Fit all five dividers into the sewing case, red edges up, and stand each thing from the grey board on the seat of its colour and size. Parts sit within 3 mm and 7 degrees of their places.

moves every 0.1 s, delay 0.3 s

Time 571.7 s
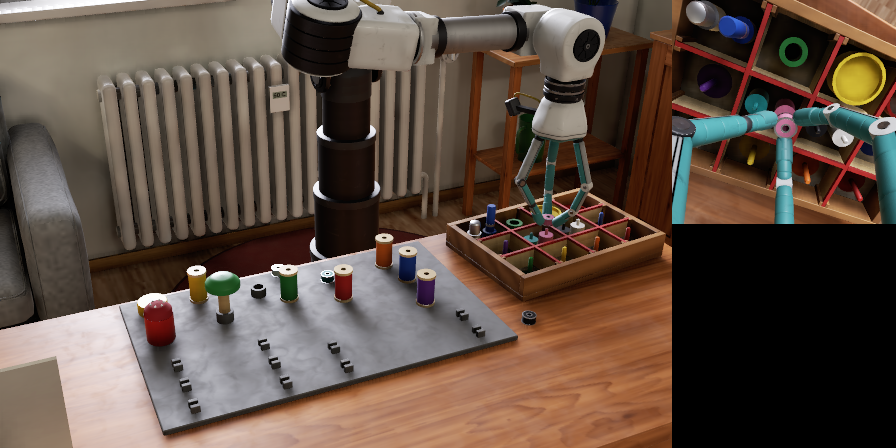C528 R586657553500600500594500534016t500487699i514508699m488507699e498575539

R501504501
R501506501
R501506501
R500506502
R500506502
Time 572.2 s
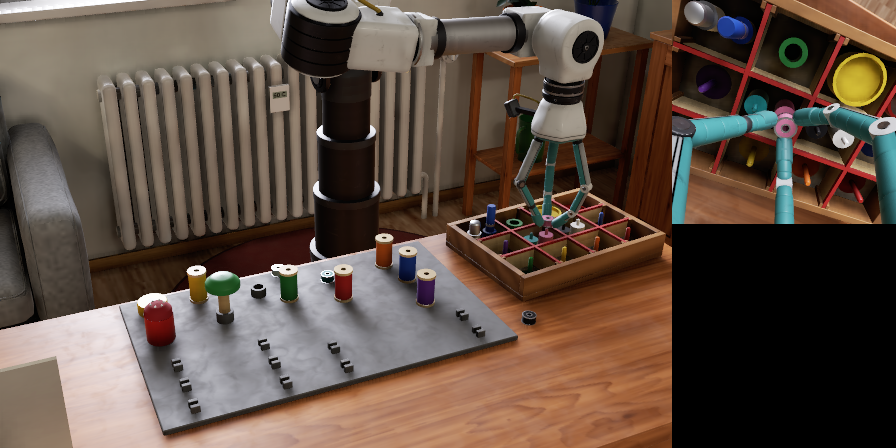C528 R586658553500600500594500534016t500487699i514508699m488507699e497576539

R500507502
R500507502
hold
hold
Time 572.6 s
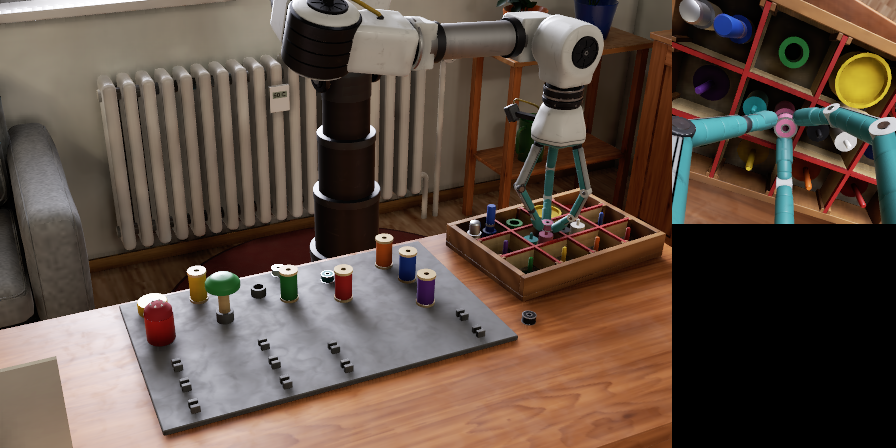C528 R586660553500600500594500534016t500487699i514508699m488507699e498577540

hold
Rt500505498i494496498m507496497
Rt500502499i498499499m502499499
Rt500499500i501500500m499500500
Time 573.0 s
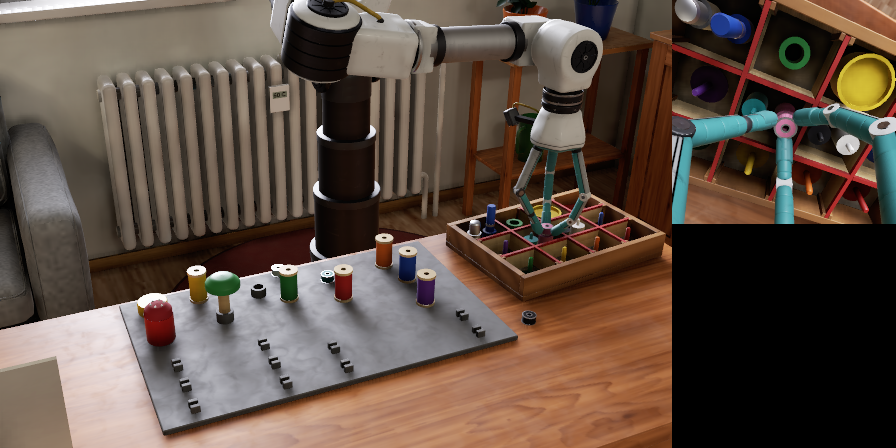C528 R586661553500600500594500534016t500487699i514508699m488507699e498577540

Rt500499500i501501500m499501500
Rt500498500i502501500m499501500
Rt500498500m499501500
hold
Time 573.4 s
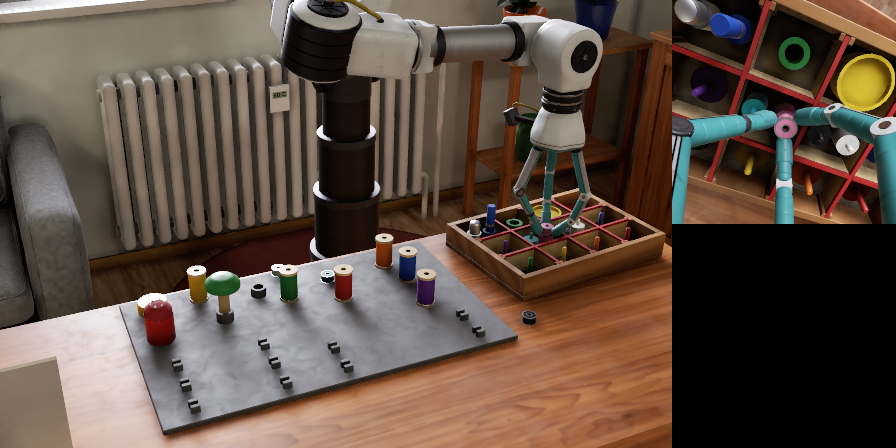C528 R586661553500600500594500534018t500486699i515508699m487508699e498577540

Rt500498500i499500500m498501500
Ri500500501
Rt500498500
Rt500499501
hold
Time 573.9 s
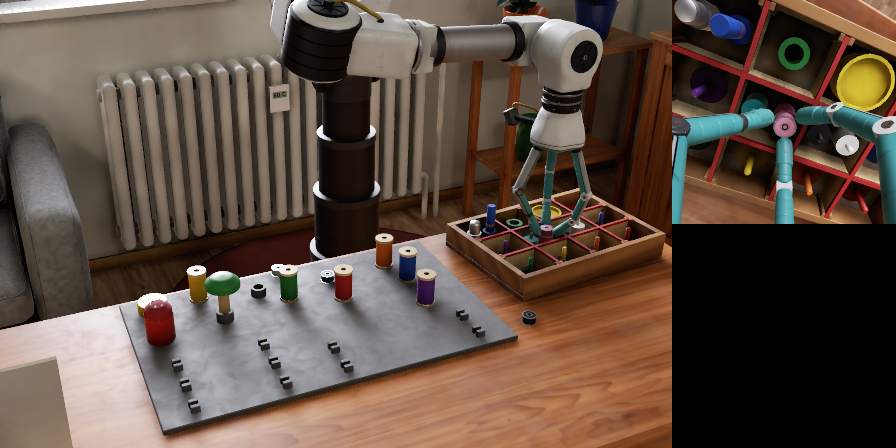C528 R586661553500600500594500534023t500483699i516509699m485509699e498577540

R501499501t500497500i502501499m498501500
R501491501
R500482500500502500500t500498500i502501500m498501500
R497475491500508500500
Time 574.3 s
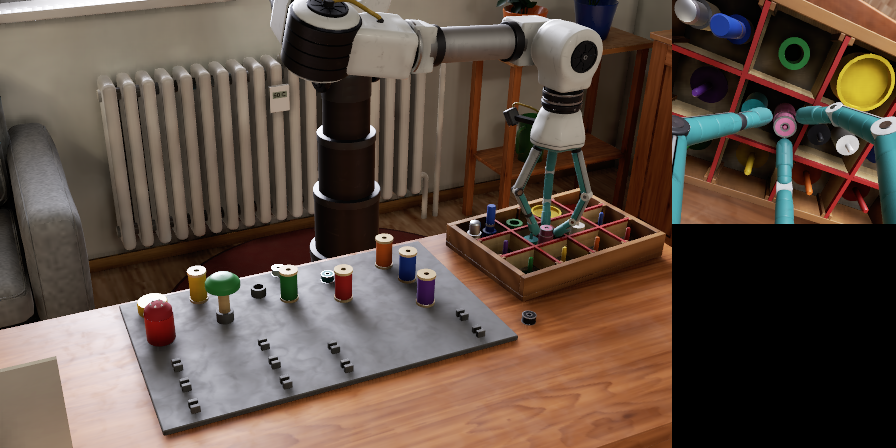C528 R586661553500600500594500534025t500481700i516509700m484510699e498577540

R492475479500515500500
R489482466500519500500e479487490
R486492458500521501500e478493492
R485501454500522501500e478499494
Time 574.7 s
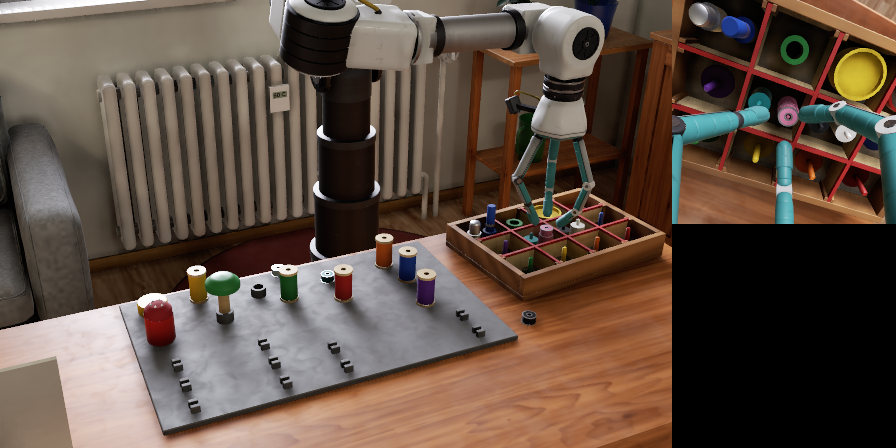C528 R586655551500600500596500529030t500478699i519511700m482511699e497575539

R485505454500522500500e479503495
R484508453499522500500
R485508454499522500500
R485510454499522500500
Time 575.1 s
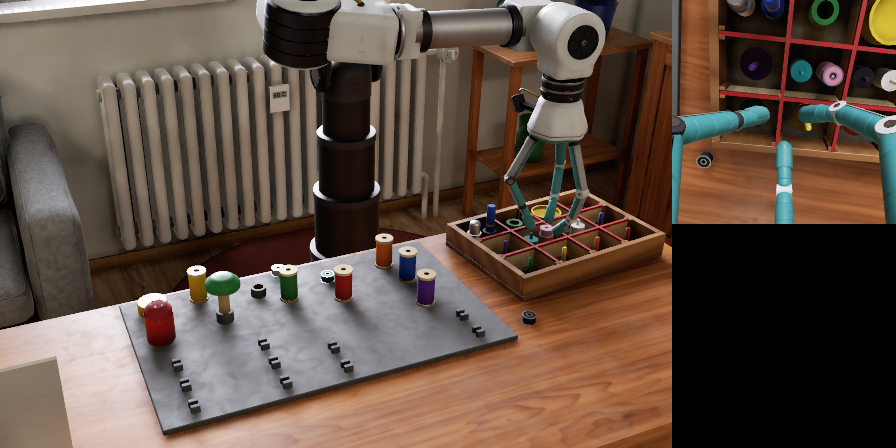C528 R582652538500600500600500507030t500478699i519511700m482511699e491572536

R485511455500522500500
R485516457500522500500
R487519460499521500500
R490521471499517500500
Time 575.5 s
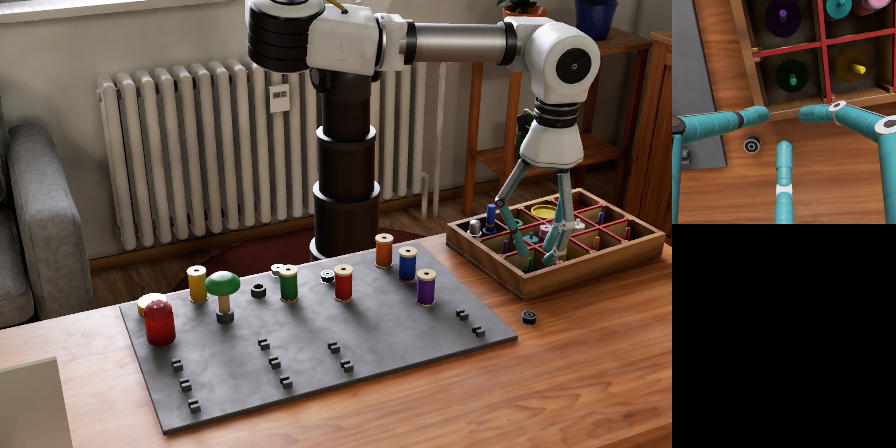C528 R575655519500600500597500476030t500478699i519511700m482511699e486573535

R495519483499513500500
R498514494
hold
hold
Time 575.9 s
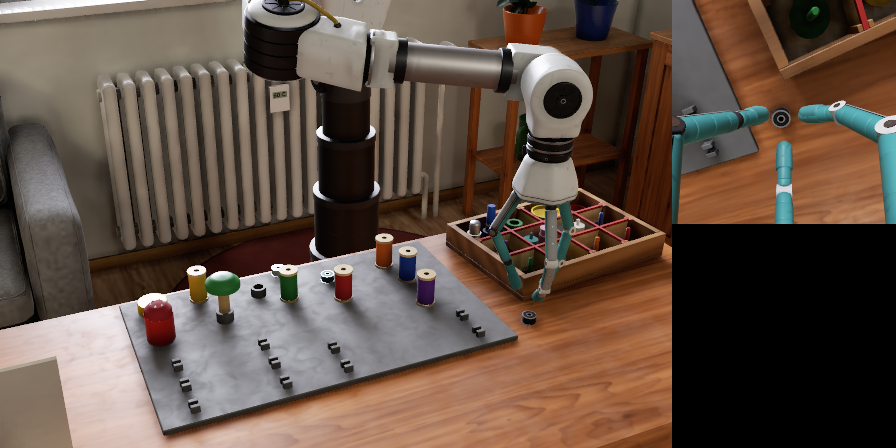C528 R571661505500600501589500454030t500478699i519511700m482511699e485575536

R500500502
hold
hold
hold
R500508502
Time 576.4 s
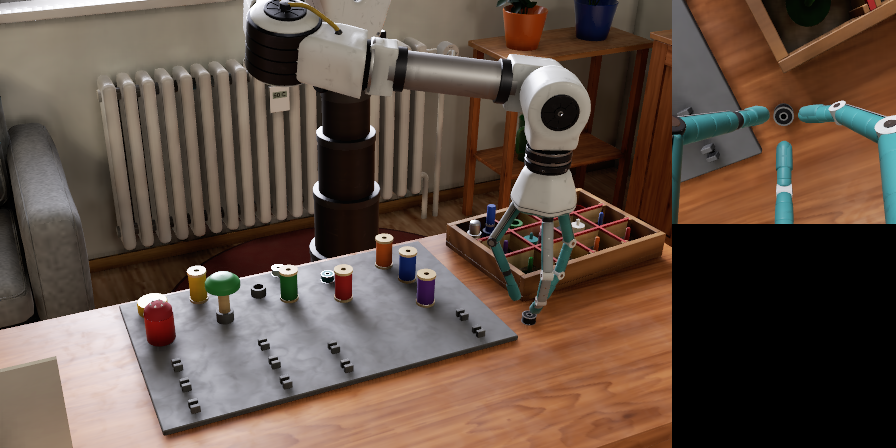C528 R570664504500600500587500450030t500478699i519511700m482511699e485577536

R500516502e504507503
R500521503e505509504
R500518502
R500511502
R500505502
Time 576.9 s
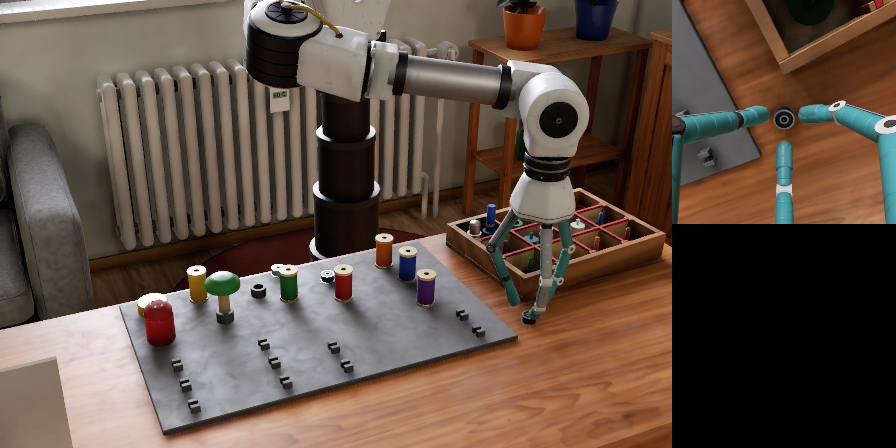C528 R570667504500600500587500450030t500478699i519511700m482511699e485578537

hold
hold
Rt500502500i497499500m502499500
Rt500508500i495497500m507496500
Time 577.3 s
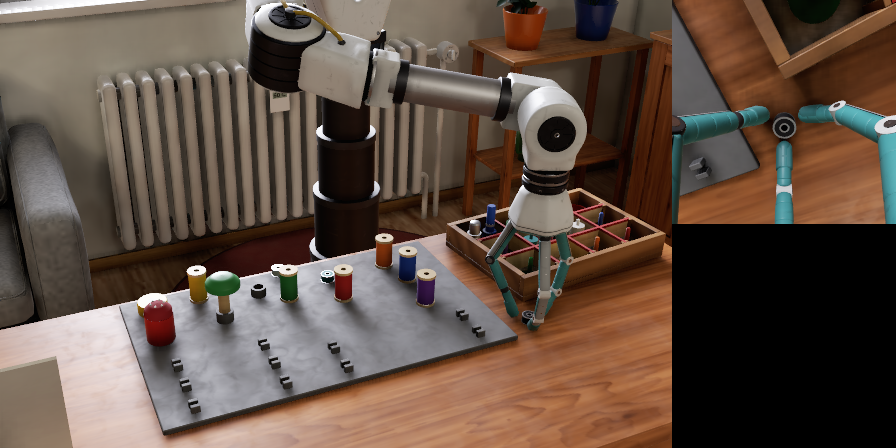C528 R570671504500600500587500450030t500478699i519511700m482511699e486580537

Rt500505500m504497500
Rt500505500i495497500m504497500
Rt500501500i499499500m501499500
Rt500505499i494497498m506497498
Rt500509497i489494496m511494496
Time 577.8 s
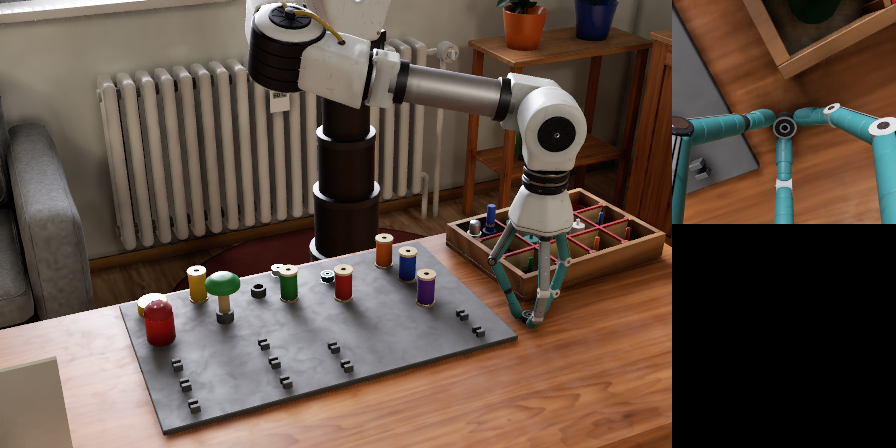C528 R570671504500600500587500450019t500484699i515508700m486508699e486580537

Rt500511496i486492494m514492494
R500499502
R500491502t500509497m513492495
R501482504
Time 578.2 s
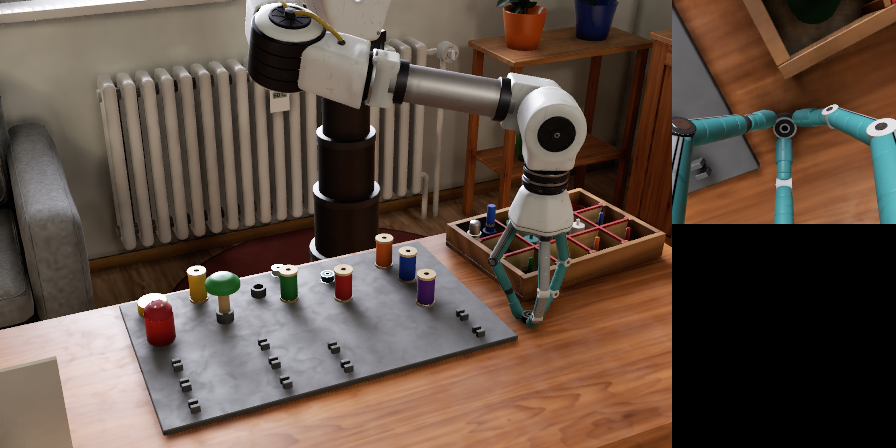C528 R570671504500600500587500450016t500486699i513508700m487507699e486580537

R504469511
R508462520
R514463534
R519469545e507490499
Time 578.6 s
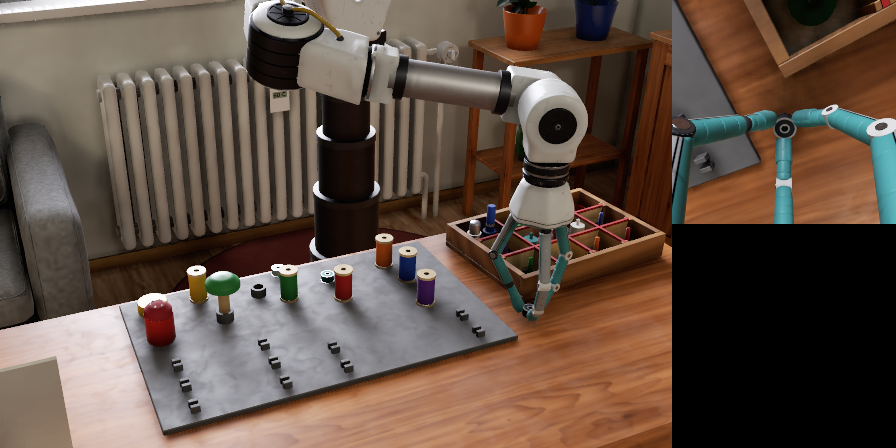C528 R570667504500600500587500450015t500487699i512508699m488507699e485579537

R524479554e512494501
R525486557e516498503
R526492559e518503505
R525495559e520506507
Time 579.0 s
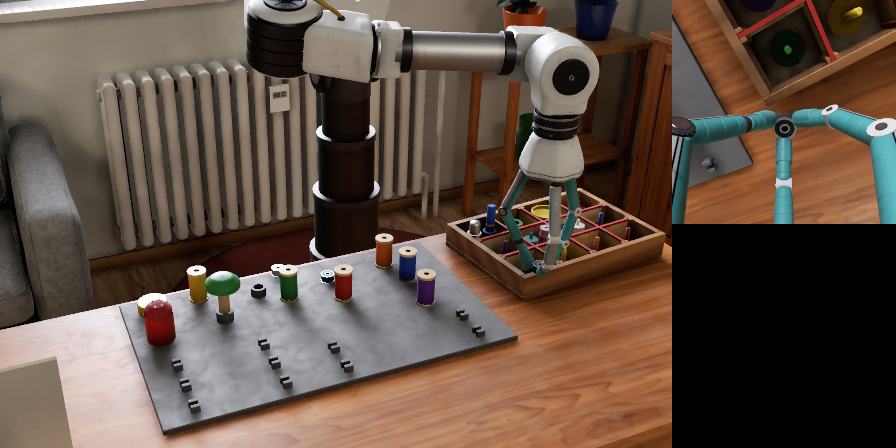C528 R575655516500600500587500450015t500487699i512508699m488507699e486574536

R526497560e521506508
R525499559e522506509
R524504555
R521510549
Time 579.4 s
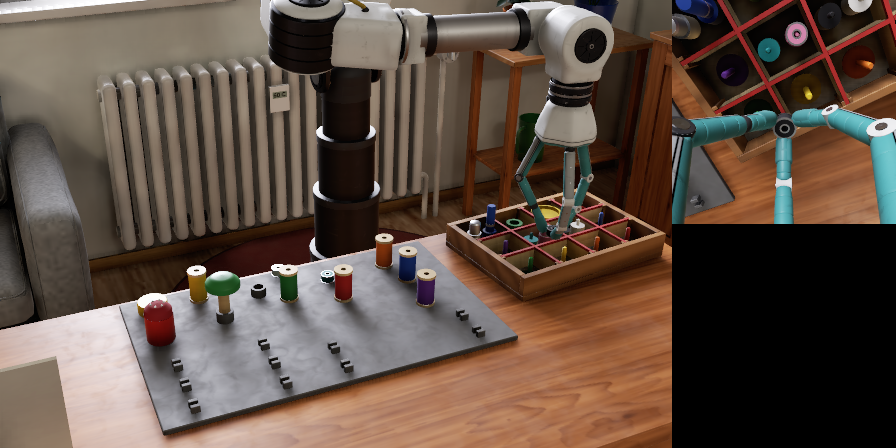C528 R585652536500600499587500450015t500487699i512508699m488507699e493574537

R515515534
R508517520
R503513508
hold
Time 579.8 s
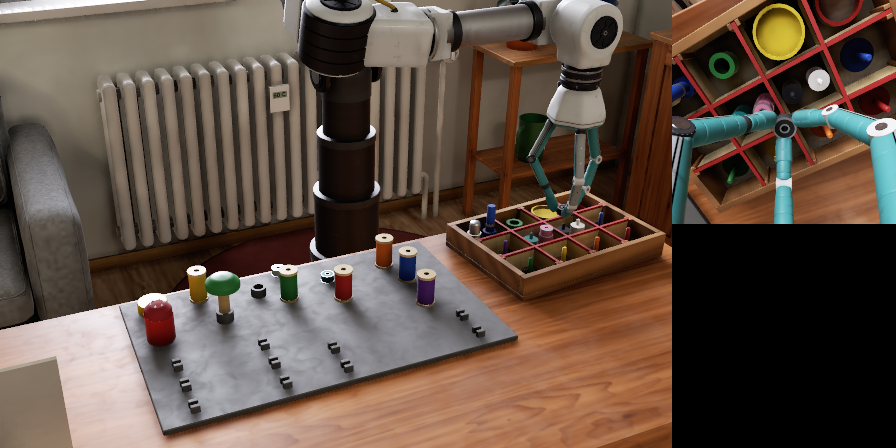C528 R593653554500600500587500450015t500487699i512508699m488507699e503576541

hold
R500501502
hold
hold
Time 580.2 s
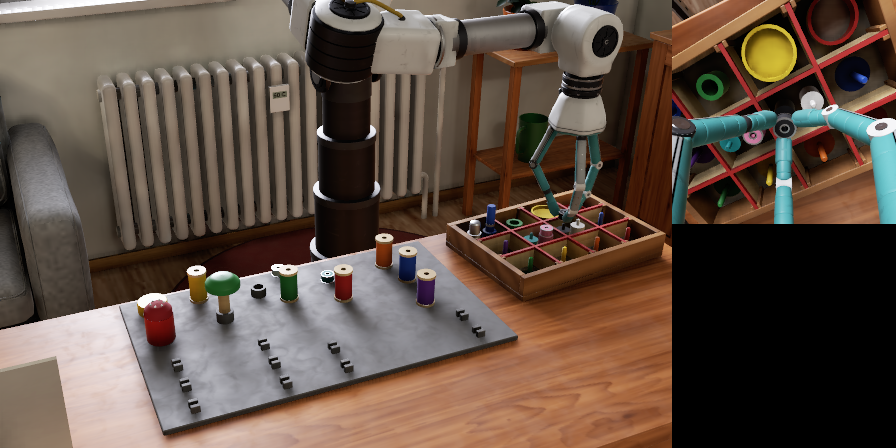C528 R594657557500600500587500450015t500487699i512508699m488507699e505579543

R500502501
R501504501i488492495m514494495
R501506501
R501507502
R500507502
R500506502m512492495
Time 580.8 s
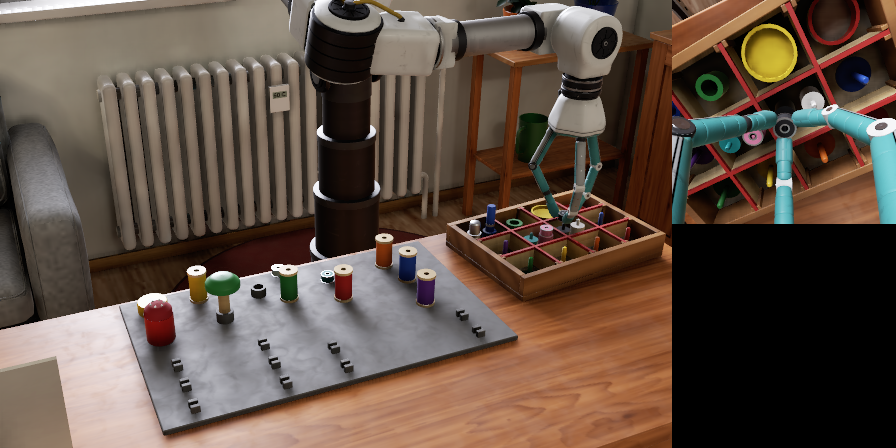C528 R594658557500600500587500450015t500487699i513507699m488507699e505579543

R500506502
R501506502
hold
hold
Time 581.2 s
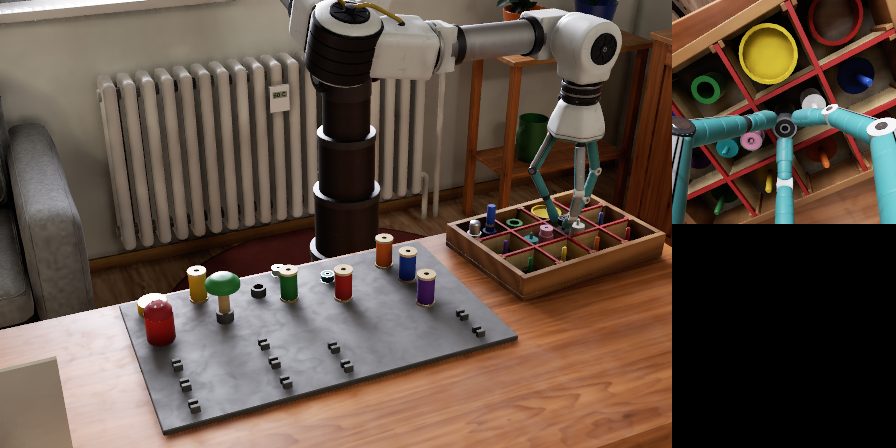C528 R594660557500600500587500450015t500487699i513507699m488508699e505580544

R500501502
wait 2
Rt500504499i493496498m507496498
Rt500499500i500499500m500500501
Ri501500500m499500500
Rt500499500i501501500m499501500
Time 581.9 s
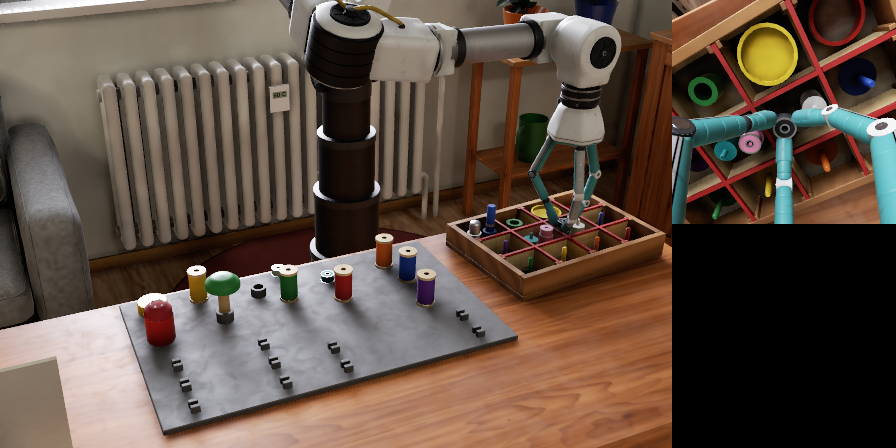C528 R594661557500600500587500450015t500487699i513507699m488507699e505581544

Rt500498500i502501500m499501499
Rm499501500
Rm499501500
Rt500499500m499500500
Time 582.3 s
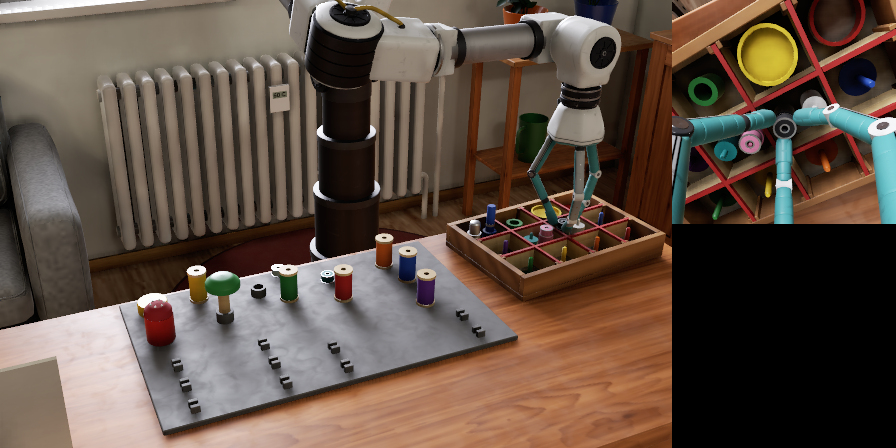C528 R594661557500600500587500450019t500485699i514508700m486508700e505581544

Rt500498500m499500500
Ri501500500m499500500
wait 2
R500491501t500497500i502502500m497501500
R498481500500501500500
R488471497m498501500
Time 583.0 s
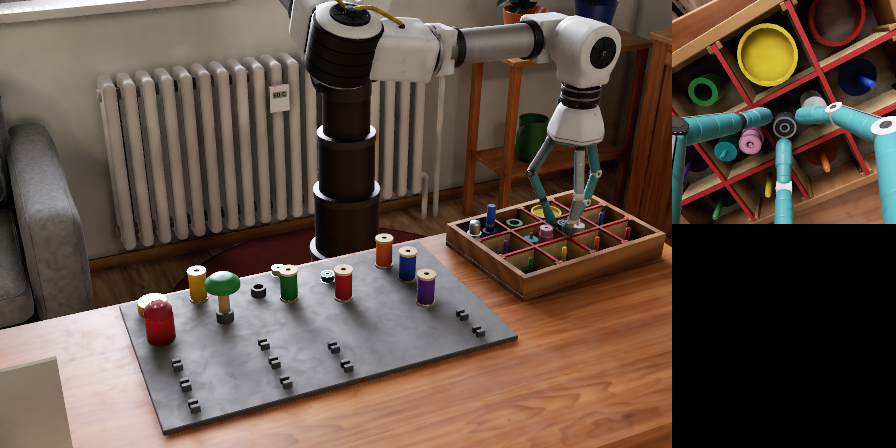C528 R594661557500600500587500450024t500481699i516509700m484509699e505581544

R474469494500502500500e469483482
R457476489500503500500
R445485486500503500500
R438496484500503501500
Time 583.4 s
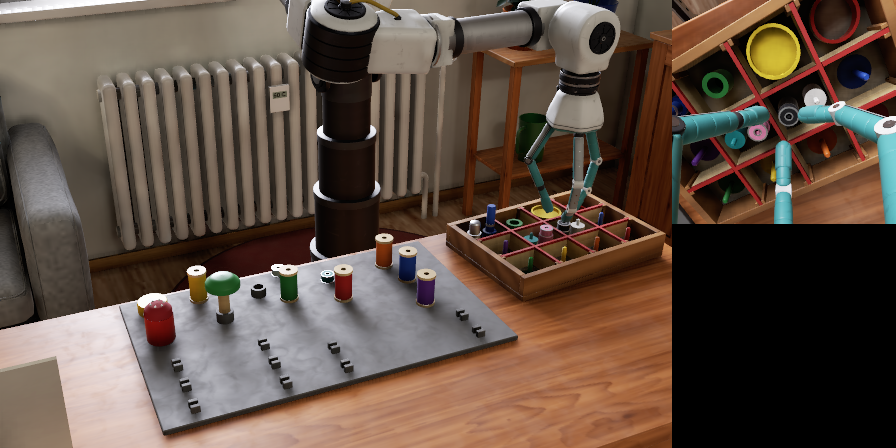C528 R592654556500600500586500449030t500478699i518511700m481510699e504579543

R436501483500503501500
R436504484500503501500
R436504484500503501500
R437504484500503501500e428496499
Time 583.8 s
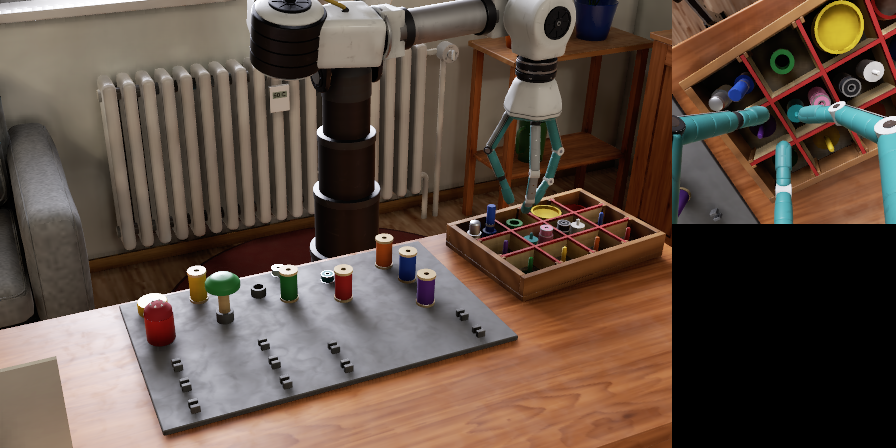C528 R573649551501600499584499446030t500478699i518511700m481510699e486575536

R437504483500503501500e428493503
R437504484501503501500e428492507
R436504484501503501500e429492512
R436504484500503501500e430491516
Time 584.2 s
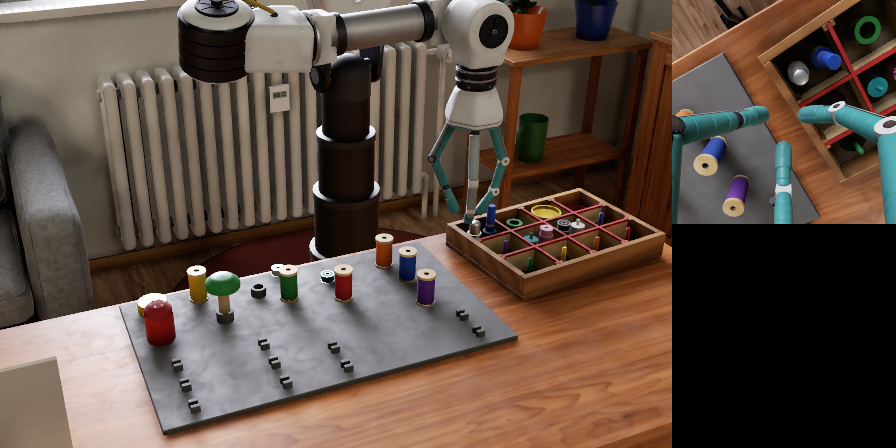C528 R550650545501600499582499443030t500478699i518511700m481510699e463575534

R437504483500503501500e432490520
R437506483500503501500e433490524
R438509483500503501500e437490527
R442515485500503501500e445491527
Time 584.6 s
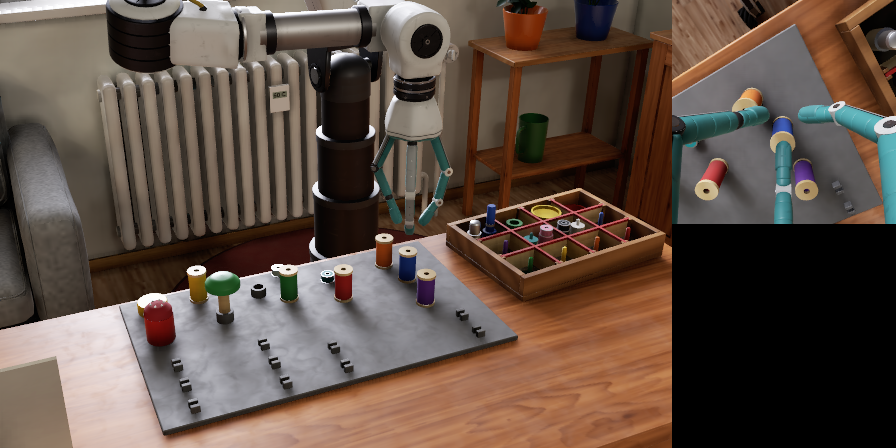C528 R527652538501600500580499440030t500478699i518511700m481510699e439572537

R449519487500503501500
R465522492
R480521496500502500500
R492515500
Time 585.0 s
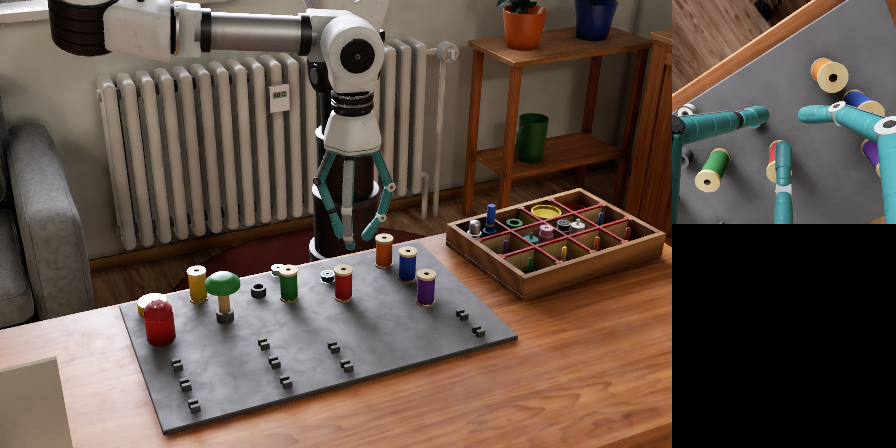C528 R505655532500600500578500437030t500478699i518511700m481510699e418569546

hold
hold
hold
R502509501
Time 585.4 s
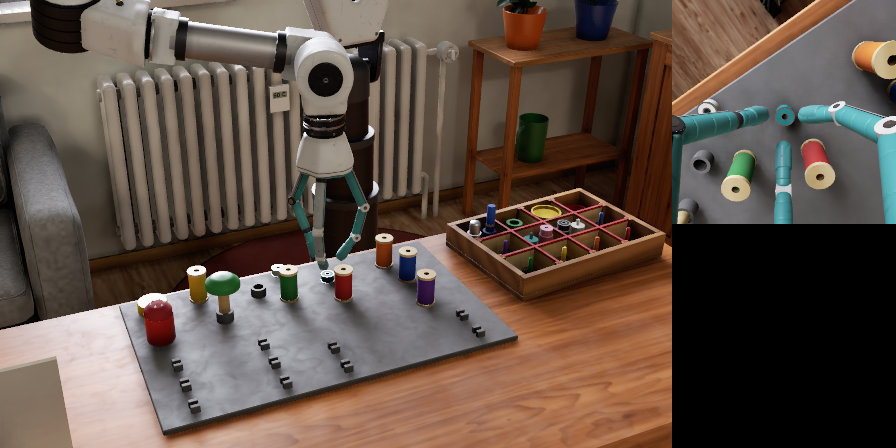C528 R497661530500600500576500436030t500478699i518511700m481510699e411569551

R502517501
R501521501
R501518502
R500511502
R501506502499500500500
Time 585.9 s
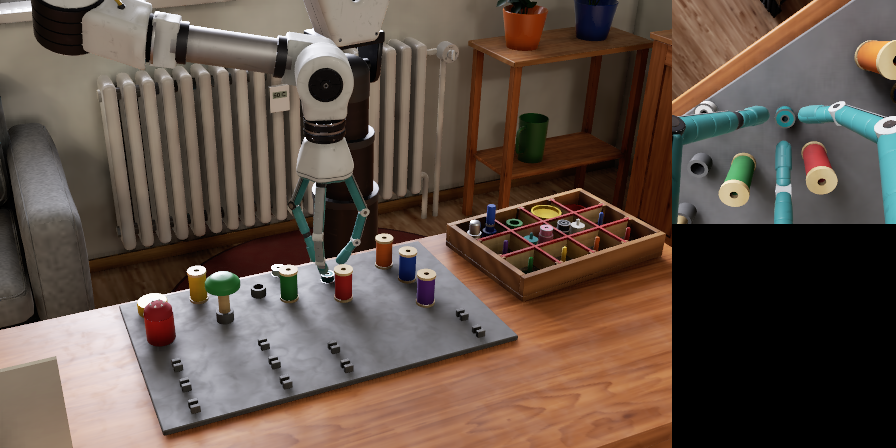C528 R497664530500600500576500435030t500478699i518511700m481510699e411570551

hold
hold
hold
R500500502t500502500i497498500m502499500
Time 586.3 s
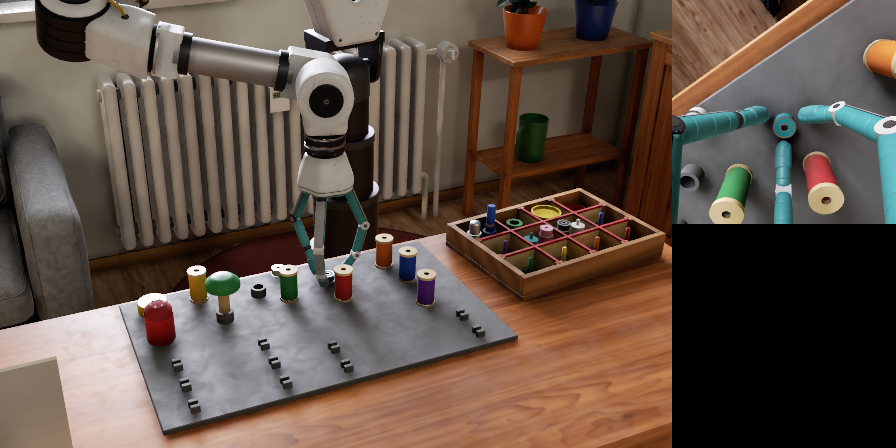C528 R497669530500600500576500435030t500478699i518511700m481510699e412572551

Rt500508500i495497500m504498500
Rt500510500m504498500
Rt500504500i495497500m504498500
Rt500503500m504498500
Ri497498498m503499499
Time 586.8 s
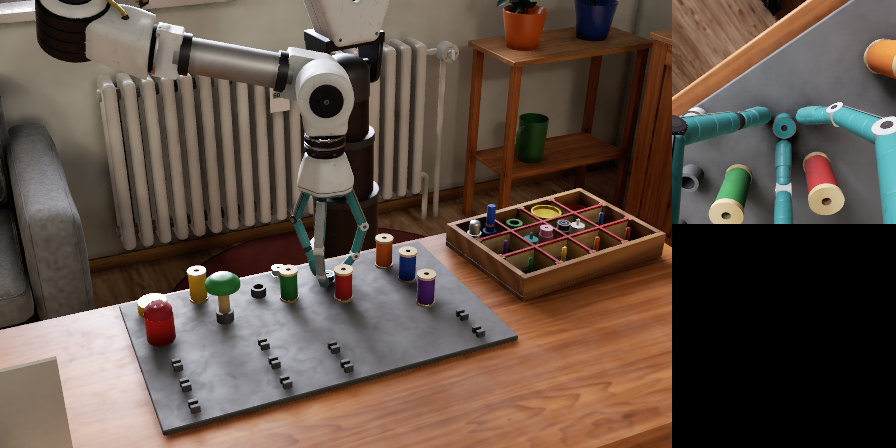C528 R497669530500600500576500435024t500482699i515509700m483509699e412572551

Rt500507498i493496497m507496497
Rt500511496i487492495m512493495
R501499502t500511496i486492495m513492495
R501491502
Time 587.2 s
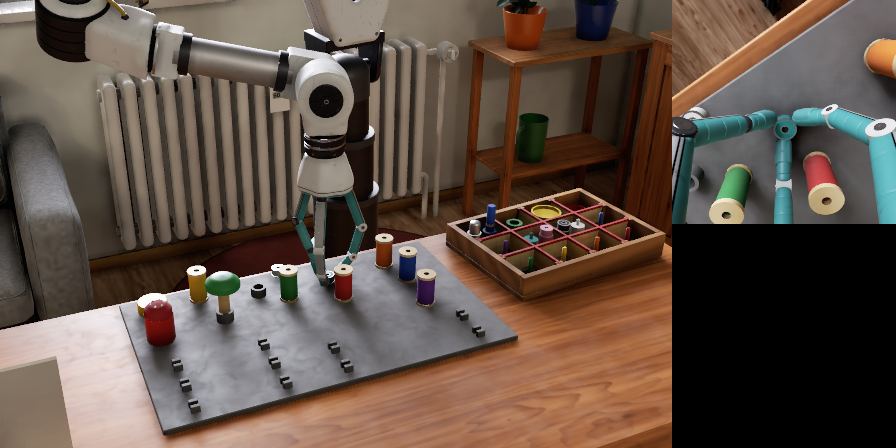C528 R497669530500600500576500435017t500487700i513508700m485508700e412572551

R503481503500501500500
R512470505500504500500
R524463507500507500500m513492495
R540465511500509500500e525495483
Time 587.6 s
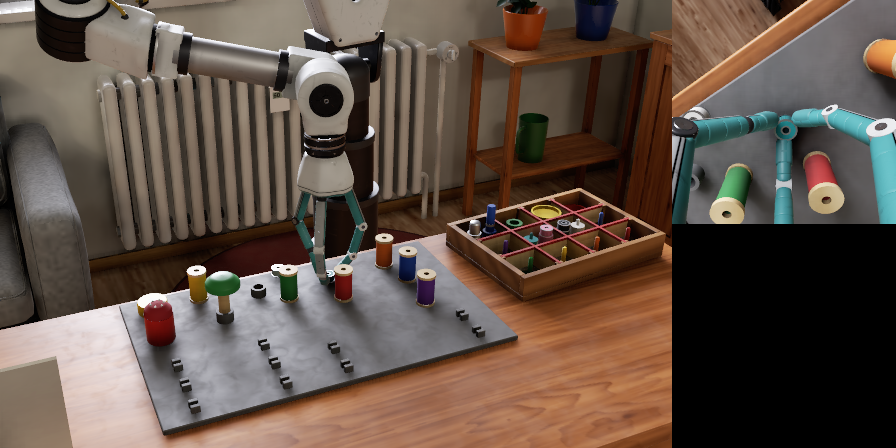C528 R497669530500600500576500435015t500488699i512508699m486508699e412572551

R551472514500510501500
R559482516500510501500
R562489517501510501500
R563494517501510500500
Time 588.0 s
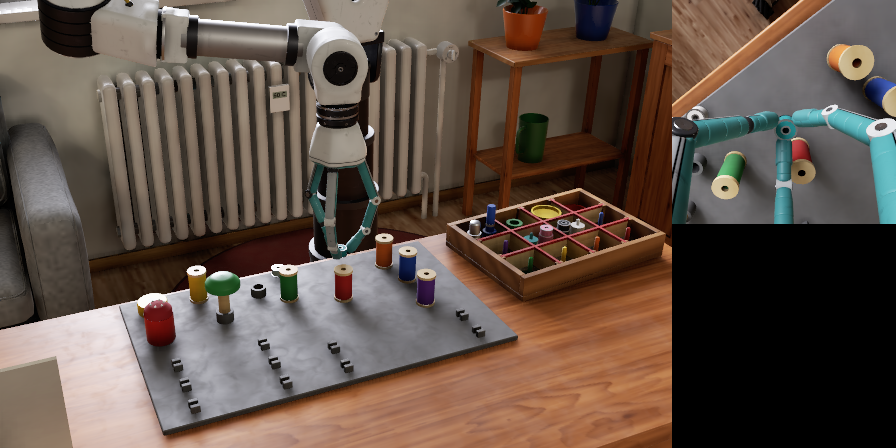C528 R504657532501600499572499430015t500488699i512508699m486508699e416570548

R563497517500510500500e554510485
R563499518500511499500e555508488
R563500518500511500500
R563500518500510499500
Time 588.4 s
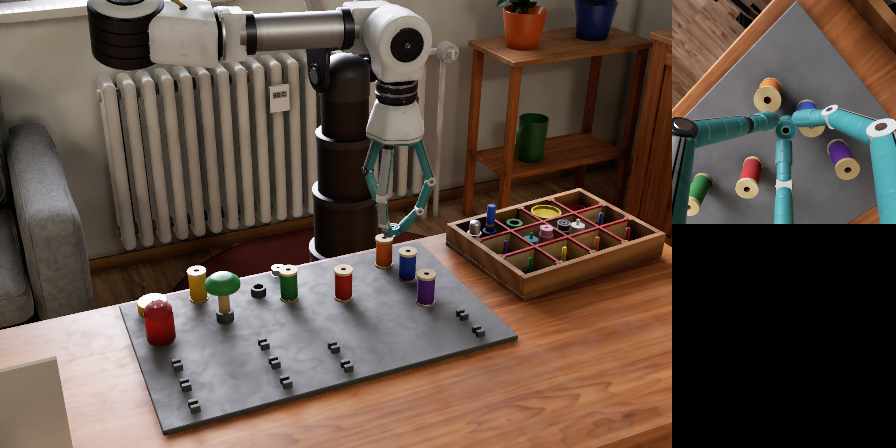C528 R525651537500600500562500422015t500488699i512508699m486508699e436573539

R563499517499510499500
R563500517499510499500
R562501517500510500500
R559506516500510500500
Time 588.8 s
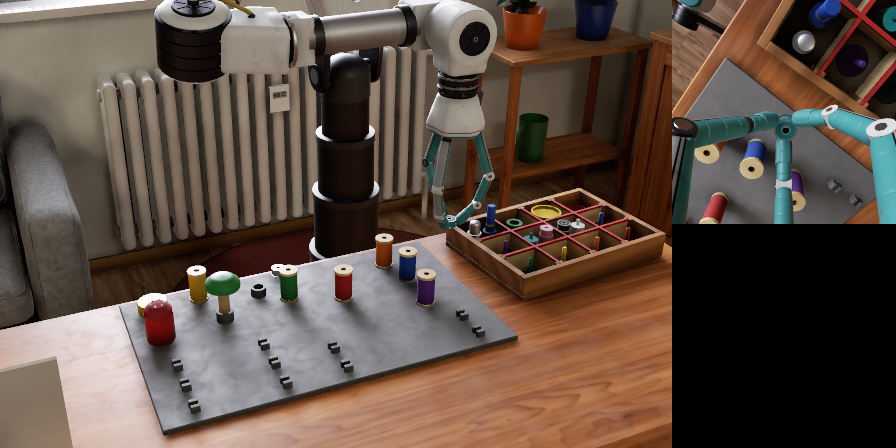C528 R545651541499600500553501415015t500488699i512508699m486508699e459575534

R552511515500509500500e543506509
R536516511499507499500e526508508
R520517507499505499500
R508513503
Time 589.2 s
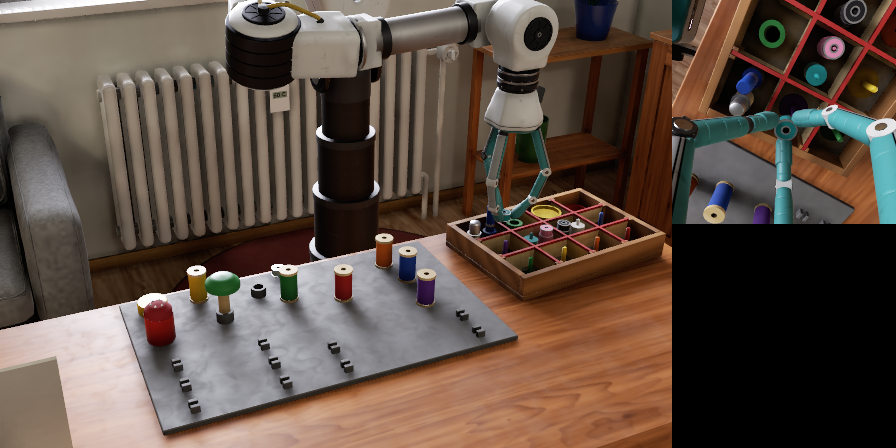C528 R567651546499600500542501409015t500488699i512508699m486508699e481579536

hold
hold
hold
hold
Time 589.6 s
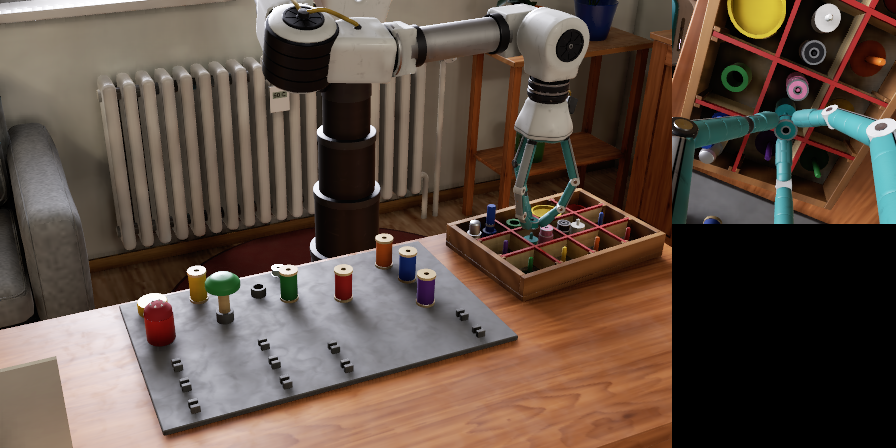C528 R580657549499600500534500406015t500488699i512508699m486508699e490581539

R500502502i487491495m513491495
R500504503
R500506503
R501507503
R501508502
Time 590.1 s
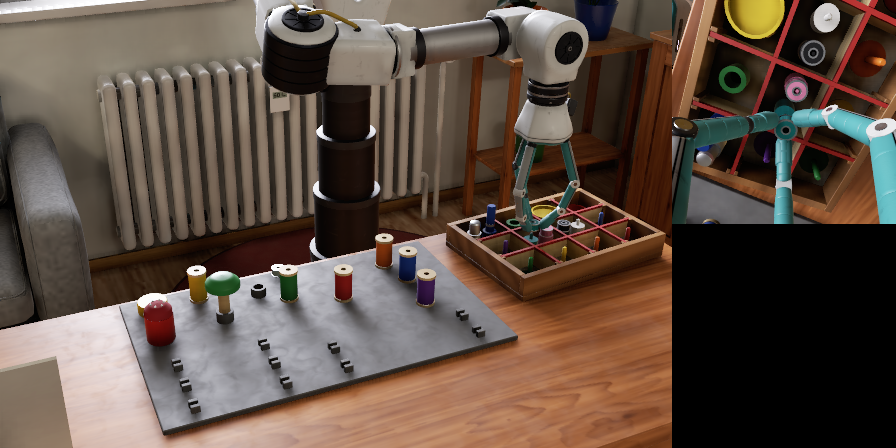C528 R580657549500600500534500406015t500488699i512508699m486508699e490581539

R501508502
R500506502
hold
hold
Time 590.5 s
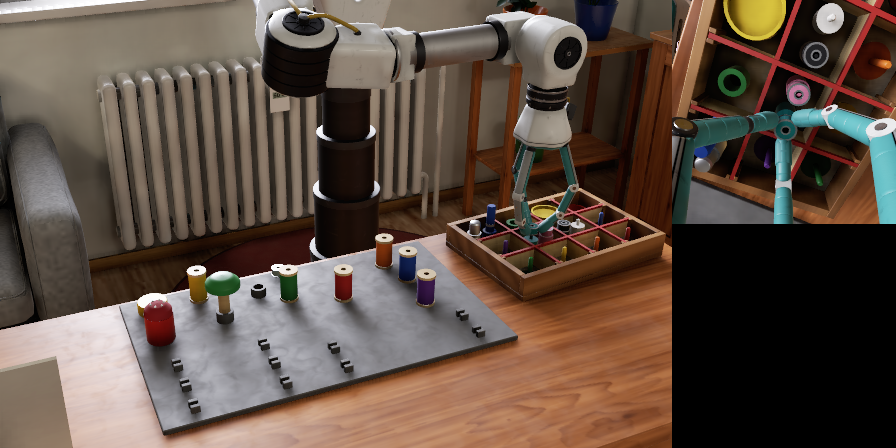C528 R580659550500600500534500406015t500488699i512507699m486508699e490583539

hold
Rt500505499i494495498m507496498
Rt500499500i500500501m500500501
Ri501500500m499500500
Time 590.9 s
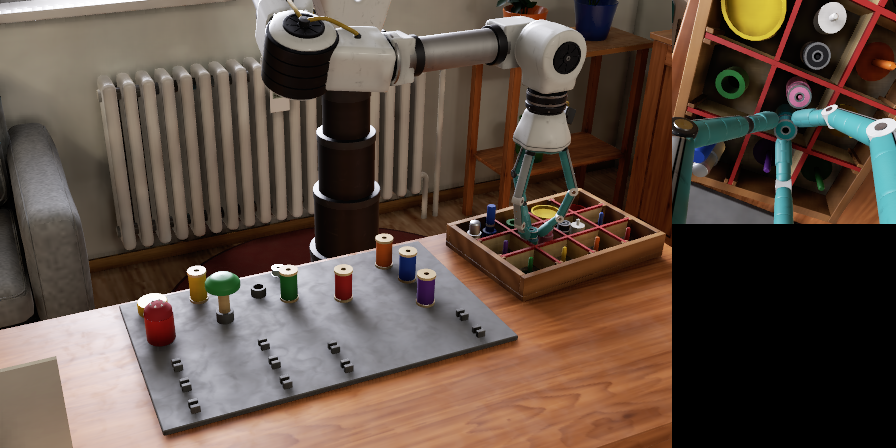C528 R580661550500600500534500406015t500488699i512507699m486508699e490583539

Rt500499500i501501500m499500500
Rt500498500i501501499m498501500
Rt500497500i502501500m497501500
Ri502501500m496502500
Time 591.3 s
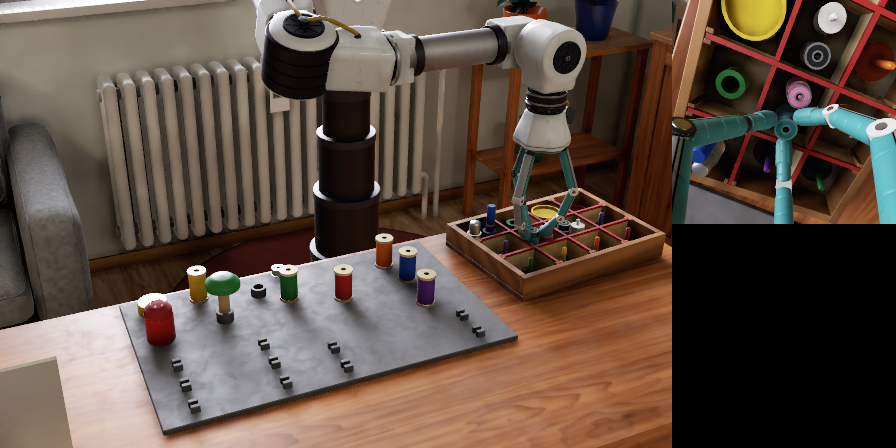C528 R580661550500600500534500406018t500486699i514508700m485508700e490583539

hold
Rm497502500
Rm497501500
hold
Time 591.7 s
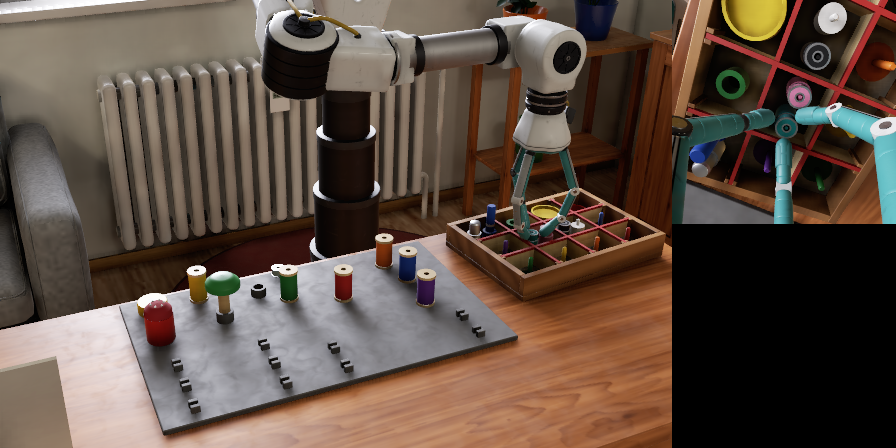C528 R580661550500600500534500406023t500484699i516510700m484509699e490583539

Rm499500500
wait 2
R500491501t500496500i502501500m498501501
R498481501500499500500m498502501
R487472499500496500500t500497500m500501500
R472471497500492500500m502499500
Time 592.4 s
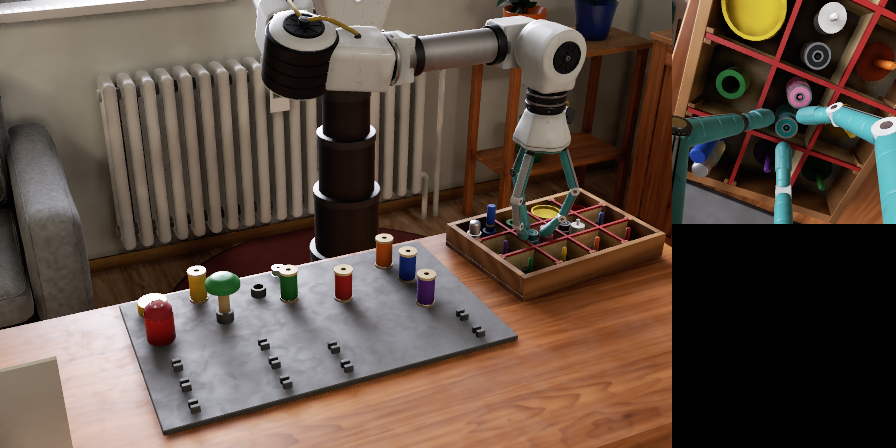C528 R580661550500600500534500406026t500483699i516510700m481511699e490583539

R454479495500490500500t500499500
R442489493500488500500e437490489
R436499492500488501500e430492492
R434503491500487501500e428492497
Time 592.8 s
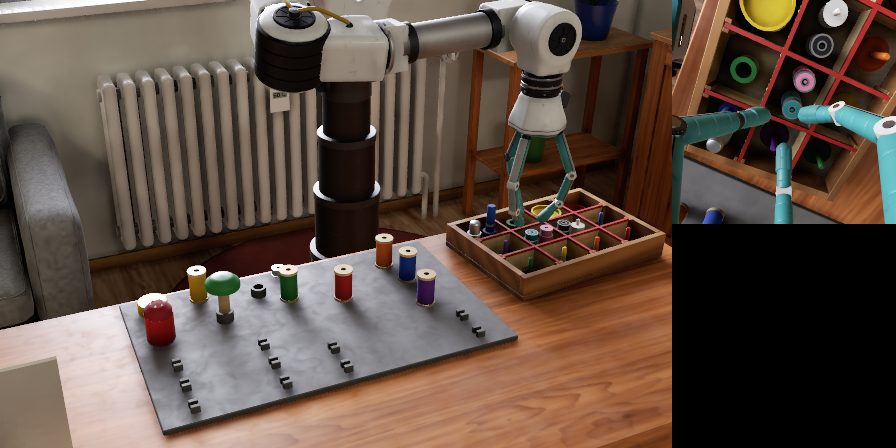C528 R575653549500600500538500407030t500479699i518511700m480512700e486580537

R434504492500488501500
R434504492500488501500
R435505492500488501500
R435505492501487501500
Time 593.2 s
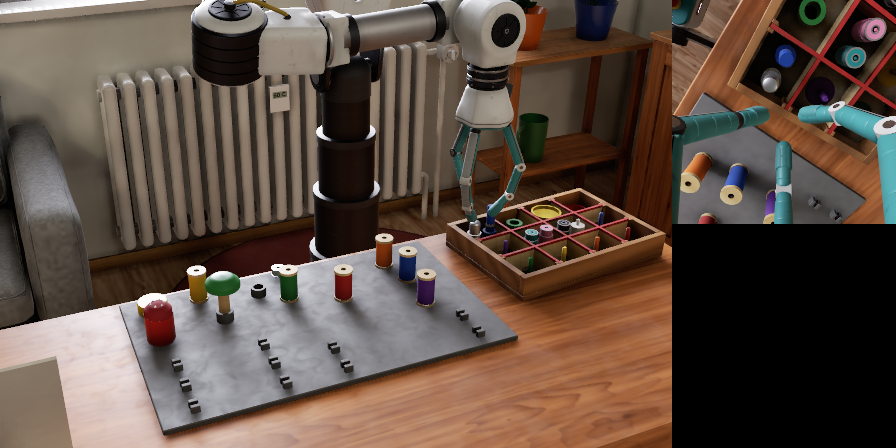C528 R554650546501600499551499414030t500479699i518511700m481511700e464576534

R435505492501487501500
R434504492500488501500
R434504492500488501500
R434505492500488501500
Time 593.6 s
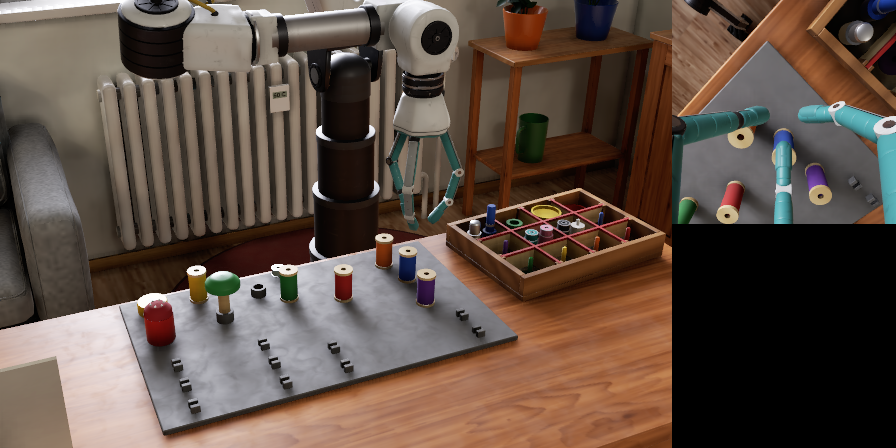C528 R530652543501600500564499423030t500479699i518511700m481511700e440574538

R435506491500488501500
R436507492500488501500
R439511492500488501500
R446515493500489500500
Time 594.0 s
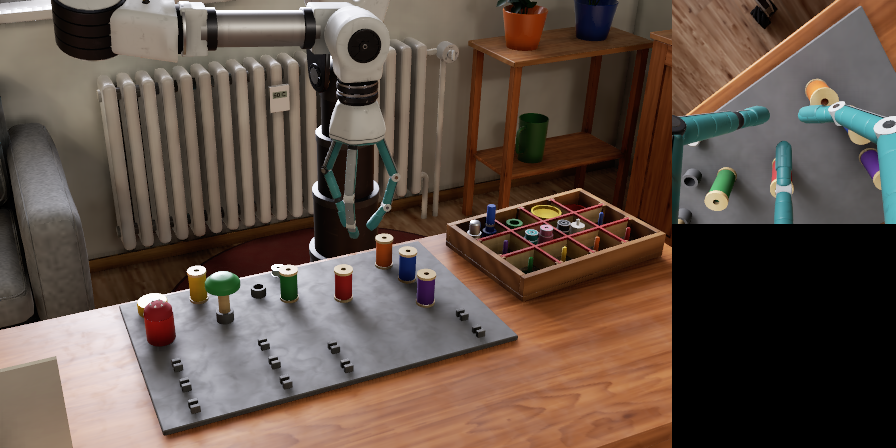C528 R506653539500600500575500433030t500479699i518511700m481511700e416569547

R461519496500491500500
R477520498500494500500
R490515500
hold
